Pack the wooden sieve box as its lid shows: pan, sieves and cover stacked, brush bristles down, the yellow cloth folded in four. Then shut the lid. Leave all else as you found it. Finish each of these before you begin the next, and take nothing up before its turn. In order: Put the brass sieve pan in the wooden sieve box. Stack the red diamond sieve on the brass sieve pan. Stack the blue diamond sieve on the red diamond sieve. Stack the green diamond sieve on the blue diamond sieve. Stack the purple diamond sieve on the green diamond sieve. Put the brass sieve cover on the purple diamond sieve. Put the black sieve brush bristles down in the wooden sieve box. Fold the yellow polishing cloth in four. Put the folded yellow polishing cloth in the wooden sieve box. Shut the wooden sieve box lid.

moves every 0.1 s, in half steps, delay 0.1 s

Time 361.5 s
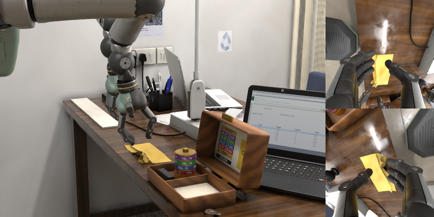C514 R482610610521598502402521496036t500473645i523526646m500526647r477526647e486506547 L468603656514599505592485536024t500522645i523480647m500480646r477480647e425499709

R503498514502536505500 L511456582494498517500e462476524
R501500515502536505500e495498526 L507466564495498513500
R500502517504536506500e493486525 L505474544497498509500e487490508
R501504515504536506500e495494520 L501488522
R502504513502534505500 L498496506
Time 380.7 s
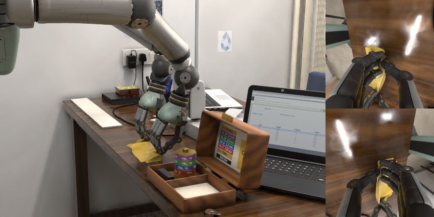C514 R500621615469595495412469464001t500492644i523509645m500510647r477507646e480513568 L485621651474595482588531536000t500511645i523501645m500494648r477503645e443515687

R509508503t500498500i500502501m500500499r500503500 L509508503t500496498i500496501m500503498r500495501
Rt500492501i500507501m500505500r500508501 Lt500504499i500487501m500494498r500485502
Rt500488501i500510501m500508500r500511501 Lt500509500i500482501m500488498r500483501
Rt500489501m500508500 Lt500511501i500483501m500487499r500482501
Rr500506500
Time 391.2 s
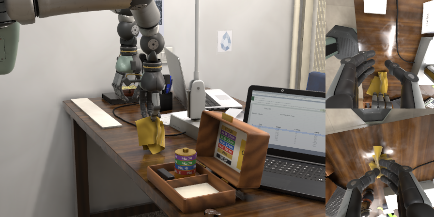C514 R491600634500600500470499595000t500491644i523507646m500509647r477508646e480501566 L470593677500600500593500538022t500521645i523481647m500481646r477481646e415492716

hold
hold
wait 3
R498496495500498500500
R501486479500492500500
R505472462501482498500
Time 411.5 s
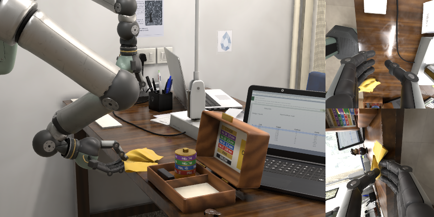C514 R468626598587534536468594487000t500492644i523507646m500509647r477507646e471558537 L470593676500600500593500538022t500521645i523481647m500481646r477481646e415492716

R499500497
hold
hold
hold
R499500497
hold
hold
R499498497
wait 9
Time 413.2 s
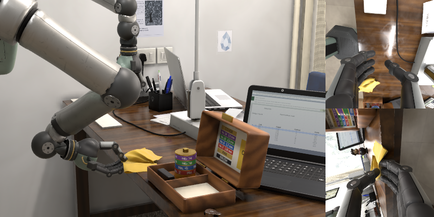C514 R468626597587534536468594487000t500492644i523507646m500509647r477507646e472557538 L470593677500600500593500538022t500521645i523481647m500481646r477481646e415492716

R502490501495500507500
R508480503493500514500
R511472504490500522500
R514466507487500529500
R514466507486500533500
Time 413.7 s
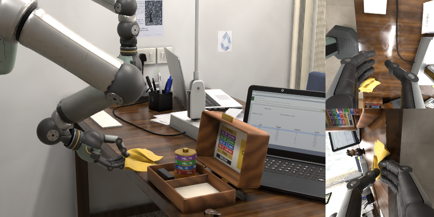C514 R470622598582548533456588481000t500492644i523507646m500509647r477507646e474554533 L470593677500600500593500538022t500521645i523481647m500481646r477481646e415492716

R516466510489500532500
R513472507490500528500
R507478509492500523500e446550419
R508480507493498519500e419570429
R507478511494498517500e397588448
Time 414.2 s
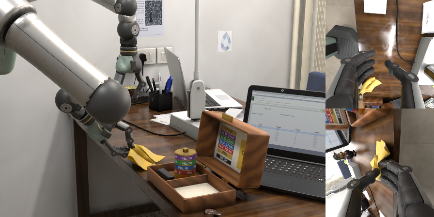C514 R473616601565571526434571474000t500492644i523507646m500509647r477507646e467559510 L470593676500600500593500538022t500521645i523481647m500481646r477481646e415492716

R509482505493500514500e381590470
R509482505493500513500
R509484503495500513500
R510486501495500513500
R507490498493500513500
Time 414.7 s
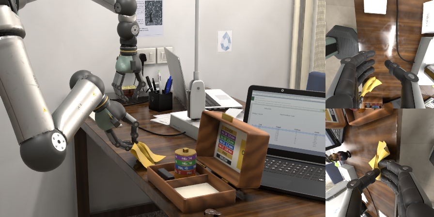C514 R475612603553582523425558469000t500492644i523507646m500509647r477507646e432584505 L470593676500600500592500538022t500521645i523481647m500481646r477481646e415492716

R503494497495502509500
R499498497497502503500
hold
hold
hold
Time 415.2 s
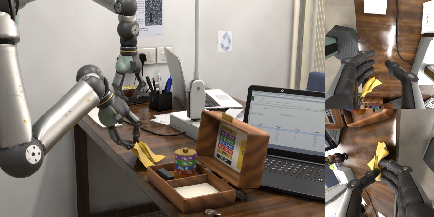C514 R476611602549585520421553468000t500492644i523507646m500509647r477507646e417592514 L470593677500600500593500538022t500521645i523481647m500481646r477481646e415492716

hold
R497494501e499496502 L498494499
R498484499e499486502 L498484499e500484500
R498470499e499470502 L499468497e500470500
R498456499e495462507 L499454497e500460500
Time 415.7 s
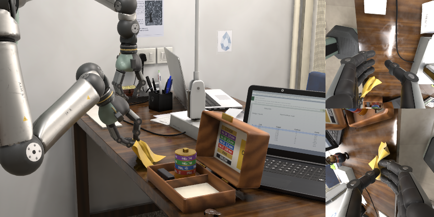C514 R476609602549585520422553468000t500492644i523507646m500509647r477507646e417590515 L470591677500600500593500538022t500521645i523481647m500481646r477481646e415491716

R498444499e489462513 L499444497e500454500
R499450497e493462508 L496450499e500456500
R499454497e497460503 L498454499e501456498
R499460497e502460501 L499460497e503460499
R498458499e501460503 L501458498e503462499
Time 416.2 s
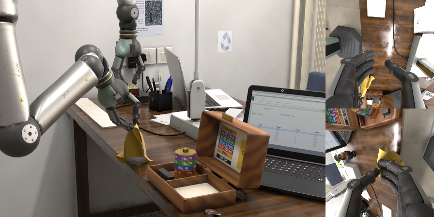C514 R476596602549585520422553468000t500492644i523507646m500509647r477507646e416580516 L470578677500600500593500538022t500521645i523481647m500481646r477481646e415479716

R498460499e502460501 L499460497e503462499
R498462499e502460501 L499462497e503462499
R499462497e503458497 L497462497e503462499
R499470497e512454490 L498470499e504466499
Re512472491 L498486499e504482499
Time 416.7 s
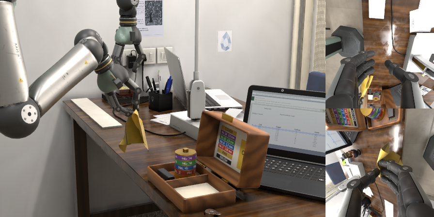C514 R476586603549585520422553468000t500492644i523507646m500509647r477507646e416569516 L470567676500600500593500538022t500521645i523481647m500481646r477481646e415468716

L499496497
R498500499
hold
hold
hold
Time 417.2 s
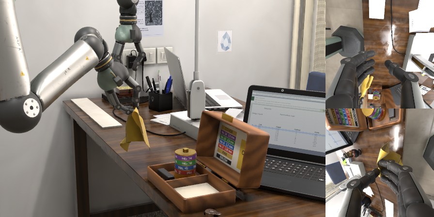C514 R476585603549585520422553468000t500492644i523507646m500509647r477507646e417565514 L470567676500600500593500538022t500521645i523481647m500481646r477481646e415466716

hold
hold
hold
hold
hold
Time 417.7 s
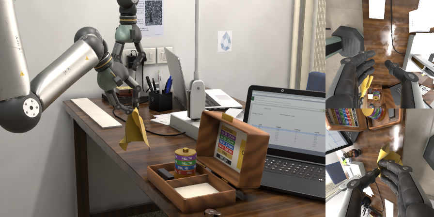C514 R476585603549585520422553468000t500492644i523507646m500509647r477507646e417565514 L470567676500600500593500538022t500521645i523481647m500481646r477481646e415466716

hold
hold
hold
hold
R497500501508502503500
R498502506517506506500
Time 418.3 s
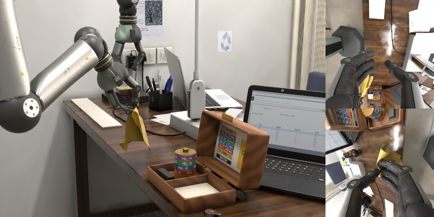C514 R476585603549585520421553468000t500492644i523507646m500509647r477507646e417565514 L470567676500600500593500538022t500521645i523481647m500481646r477481646e415466716

R497504509526508509500
R494504511532510511500
R493504513535512510500
R493504513535512510500
R496506511536510513500
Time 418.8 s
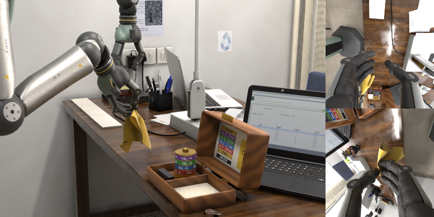C514 R475586607544581538415551490000t500492644i523507646m500509647r477507646e409566512 L470567676500600500593500538022t500521645i523481647m500481646r477481646e415466716

R495506513533510514500
R494506517527512520500e437510575
R496508518520512526500e450510629
R493510519516512531500e473504646
R493510521516512531500e520500605
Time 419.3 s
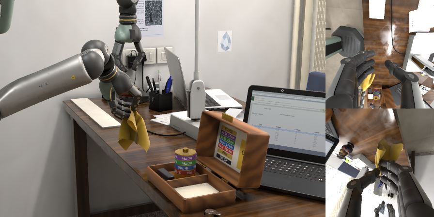C514 R474588611534577555406533511000t500492644i523507646m500509647r477507646e392568528 L470567676500600500593500538022t500521645i523481647m500481646r477481646e415466716

R495508520516512531500e557502544
R498506518516512533500e581504487
R498502518509514533500e608498441
R496502518501516532500e633488420
R496504518496518530500e641474427
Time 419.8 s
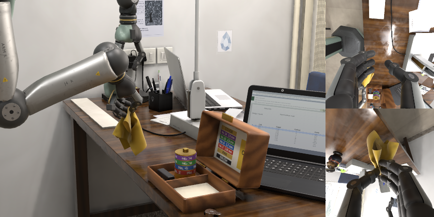C514 R472590618518577561403502526000t500492644i523507646m500509647r477507646e406569535 L470566676500600500593500538022t500521645i523481647m500481646r477481646e415466716

R498504518493520531500e638462447
R496504518493520531500e626454469
R496504518493520531500e609454486
R496504518493520531500e591454501
R496504518492522529500e579454511
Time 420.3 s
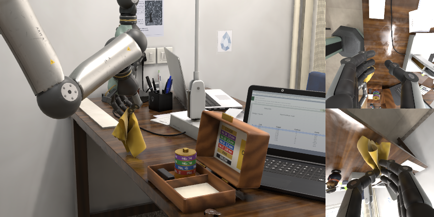C514 R471592623505585553413477544000t500492644i523507646m500509647r477507646e438559522 L470567677500600500593500538022t500521645i523481647m500481646r477481646e415466716

R495502515489524524500e573454515
R495502515486526522500e575448522
R495502513484528520500e571444527
R495500513483530519500e565442532
R493500513483528517500e557444537
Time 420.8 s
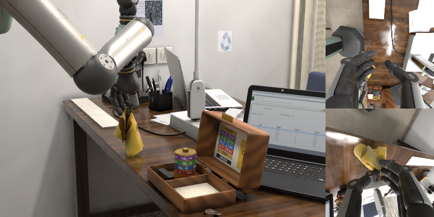C514 R470593626498591541433468567000t500492644i523507646m500509647r477507646e458546527 L470567677500600500593500538022t500521645i523481647m500481646r477481646e415466716

R495500513483528517500e551444542
R495502513483528519500e543448545
R495502513484528520500e535452544
R494500511488522515500e525462537
R496500505490514509500e514476526
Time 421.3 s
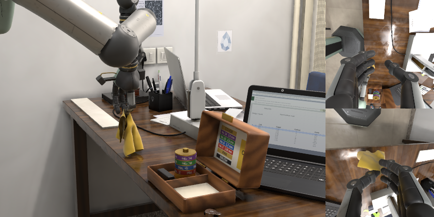C514 R469594630491596528458471586000t500492644i523507646m500509647r477507646e471532537 L470567677500600500593500538022t500521645i523481647m500481646r477481646e415466716

R497500501496508505500
R498498499
R499498497500500500500
hold
hold
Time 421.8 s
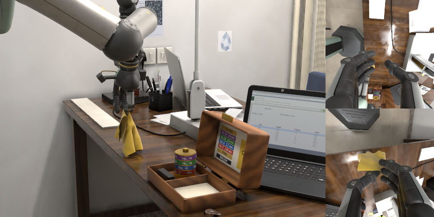C514 R469594631490596526464473589000t500492644i523507646m500509647r477507646e472530541 L470567676500600500593500538022t500521645i523481647m500481646r477481646e415466716

hold
hold
hold
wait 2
R502496488498502493500e512482496
R506494477495502483500e520468490
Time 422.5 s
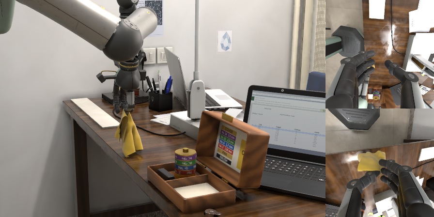C514 R469594631490596526463473589000t500492644i523507646m500509647r477507646e472529541 L470567677500600500593500538022t500521645i523481647m500481646r477481646e415466716

R510490465492502476500e524462492
R510488459489502471500e523460495
R512488455488504468500e523456500
R512490455488504468500e526442509
R512494453486502474500e529428521
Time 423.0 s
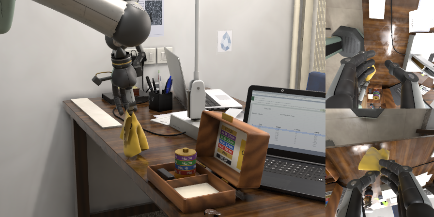C514 R473592620515597517462491592000t500492644i523507646m500509647r477507646e480516540 L470567676500600500593500538022t500521645i523481647m500481646r477481646e415466716

R516496450481502481500e525420530
R521500442474502491500e519420536
R524502439468502499500e512426538
R525504437465502502500e507434539
R523502440467502503500e501448539
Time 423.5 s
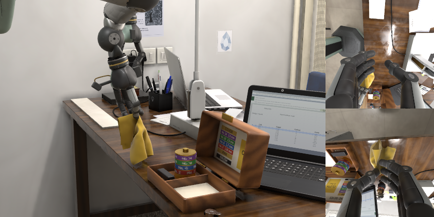C514 R478592607527596498463513592000t500492644i523507646m500509647r477507646e484499546 L470567677500600500593500538022t500521645i523481647m500481646r477481646e415466716

R519502454473502503500e499460533
R512500466482502502500e498470525
R505500480491502501500e498480518
Re499490510
hold
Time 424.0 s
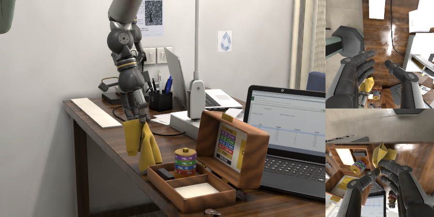C514 R483593596525594477464531588000t500492644i523507646m500509647r477507646e484489553 L470567677500600500593500538022t500521645i523481647m500481646r477481646e415466716

hold
hold
hold
R499498497500500500500
hold
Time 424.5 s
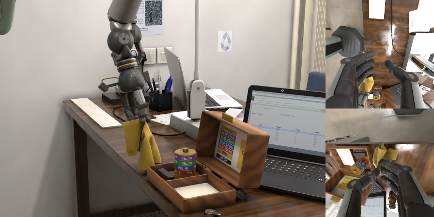C514 R483593596525594477464531588000t500492644i523507646m500509647r477507646e484488554 L470567677500600500593500538022t500521645i523481647m500481646r477481646e415466716

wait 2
R498502499
R502518507498500499500e493506519
R503536514496500499500e487502542
R498540525e483502553
R489536532e481506553
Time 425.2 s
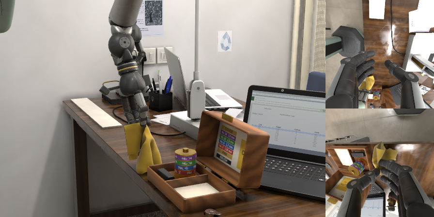C514 R484597597525594476464532588000t500492644i523507646m500509647r477507646e483489559 L470566676500600500593500538022t500521645i523481647m500481646r477481646e415466716

R485530537499500502500e479514548
R481528536e478522543
R479530535
R480530533
R481530536
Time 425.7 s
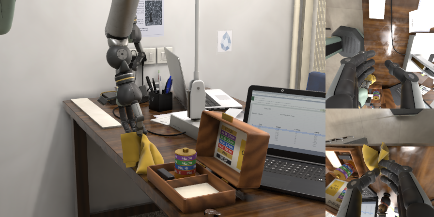C514 R480606607524594475464533587000t500492644i523507646m500509647r477507646e477493571 L470567677500600500593500538022t500521645i523481647m500481646r477481646e415466716

R479532535499500502500
R479530535
R478528532e470536530
R477530530500502500500
R477530528
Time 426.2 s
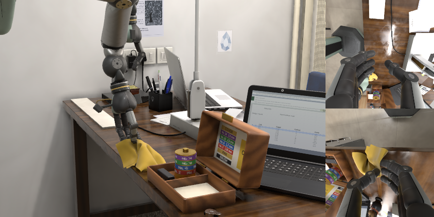C514 R475615617523594474464533587000t500492644i523507646m500509647r477507646e470502581 L470567677500600500593500538022t500521645i523481647m500481646r477481646e415466716

R479530529498500499500
R479528529e460536528
R480526527499500502500e461542520
R484522522e465540515
R490514511500500500500
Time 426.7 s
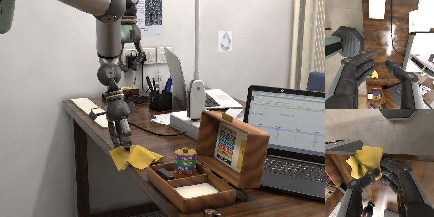C514 R470623626523593472464534587000t500492644i523507646m500509647r477507646e460511588 L470567677500600500592500538022t500521645i523481647m500481646r477481646e415466716

hold
hold
hold
hold
Rt500501500
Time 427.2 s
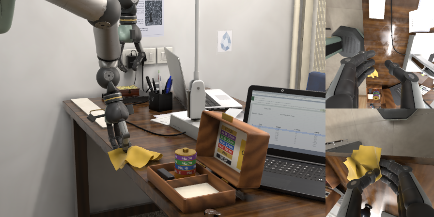C514 R469625628523593472464534587000t500492644i523507646m500509646r477508646e457514590 L470567677500600500593500538022t500521645i523481647m500481646r477481646e415466716

Rt500498500i500502500m500500499r500502500
Rt500493501i500507501m500505500r500507501
Rt500489501i500510501m500508500r500510500
Ri500509501m500508501
Ri500507500
Ri500506500m500503500
Ri500506501
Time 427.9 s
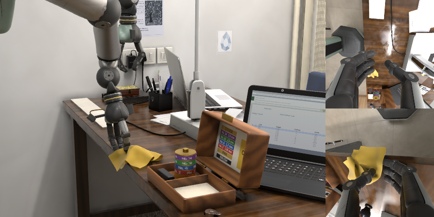C514 R469625628523593472464534587017t500482645i523515646m500517647r477517646e457514590 L470567677500600500593500538022t500521645i523481647m500481646r477481646e415466716

R498496499t500499500
R494480504502496501500i500505501
R491464507506492502500t500498500i500506501m500502500r500502500
R495462502506488502500t500495500i500505500m500505500r500505500
R499468496503482503500t500491500i500506500m500508500r500509500
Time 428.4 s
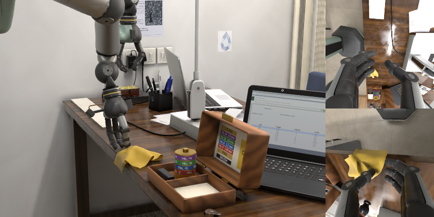C514 R468620629523594476460532586021t500480645i523521647m500519647r477518646e460511588 L470567677500600500593500538022t500521645i523481647m500481646r477481646e415466716

R501476490502474505500t500489500i500508500m500510500r500511500
R503482486500468506500m500508500
R503486484500466506500
R504488482500464506500
R505488480500464506500
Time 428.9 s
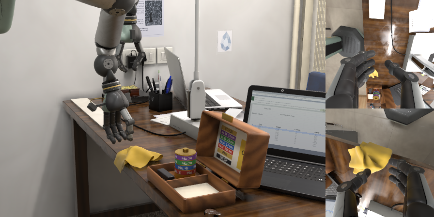C514 R469615627523596483437529572042t500469645i523530647m500529647r477529646e467505583 L470567677500600500593500538022t500521645i523481647m500481646r477481646e415466716

R504488482501464504500
R507488481500464506500
R504488482500466506500e521474476
R504488482502464507500e521472476
R504490482500464506500
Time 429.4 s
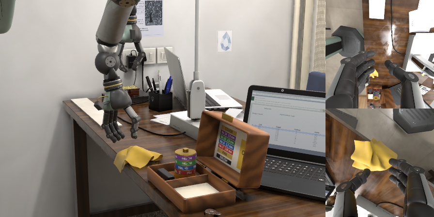C514 R470612622523597490415524547044t500469645i523530647m500530647r477530646e474499575 L470567677500600500593500538022t500521645i523481647m500481646r477481646e415466716

R502492482500466506500
R499492485500466506500
R499494485500464506500
R498496487501464504500
R495498485502470494500
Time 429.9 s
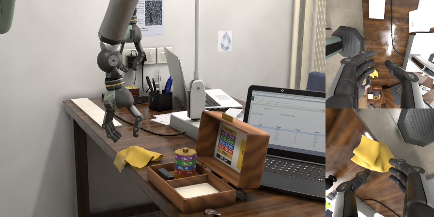C514 R471611619519598497403519516044t500469645i523530647m500530647r477530646e478493569 L470567677500600500593500538022t500521645i523481647m500481646r477481646e415466716

R491498484504474482500
R488502485505478474500e494508511
R486504486504480472500e490530509
R481506487504480472500e489542507
R481508487506480470500e487546508
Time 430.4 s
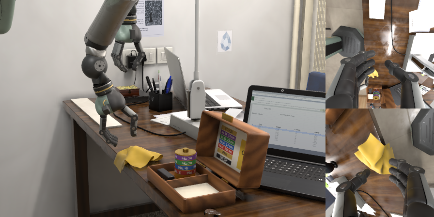C514 R469611616537593505407537495044t500468645i523530647m500530647r477530646e478495569 L470566677500600500593500538022t500521645i523481647m500481646r477481646e415466716

R479512486506480470500e479546518
R478512490504480470500e475550523
R480514491504478470500e472560513
R479514493506480472500e475570499
R487508493504488482500e487566472
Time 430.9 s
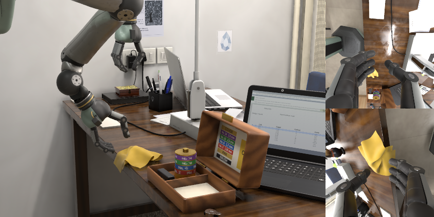C514 R464615613558580519423561479044t500468645i523530647m500530647r477530646e473508573 L470567677500600500593500538022t500521645i523481647m500481646r477481646e415466716

R495502496503496492500e500558447
R501498496e504552436
Re500550434
Re496544439
R499496497e494538440
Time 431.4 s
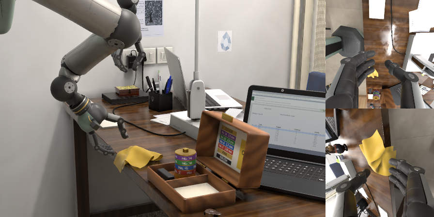C514 R463616613561576522427565477044t500468645i523530647m500530647r477530646e471524559 L470567676500600500593500538022t500521645i523481647m500481646r477481646e415466716

R497500497502498494500t500498500i500502500m500502500r500502500e493532453
R487508493504490484500t500494500i500506500m500506500r500506500e492516482
R476520491507486475500e488506515
R466536488511492468500e473522535
R462548487512498466500e448542545
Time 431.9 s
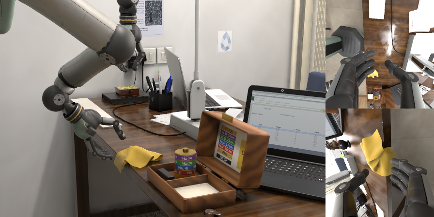C514 R460619612569567528438574475052t500464645i523535647m500534647r477534646e468533551 L470567676500600500593500538022t500521645i523481647m500481646r477481646e415466716

R460554488514500467500e431552550
R462552488513500469500
R471540492511500476500
R481526493507500486500
R491510495
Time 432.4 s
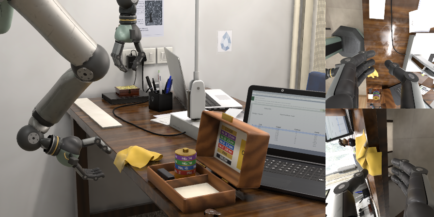C514 R452631610584542534461591484055t500463645i523536647m500535647r477536646e451546562 L470567677500600500593500538022t500521645i523481647m500481646r477481646e415466716

R497504497501500498500
hold
hold
R513500505t500498500i500502500m500502500r500502500
R530502511t500496500i500503500m500504500r500503500
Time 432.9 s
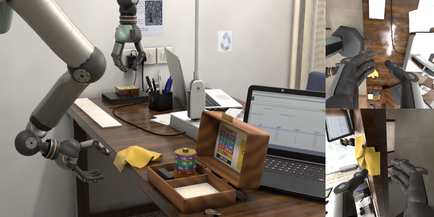C514 R452632610585540535463591485055t500463645i523536647m500535647r477536646e449547563 L470567677500600500593500538022t500521645i523481647m500481646r477481646e415466716

R536500513i500503500
R536500513
R534500512m500501500
R532498511
R528498510
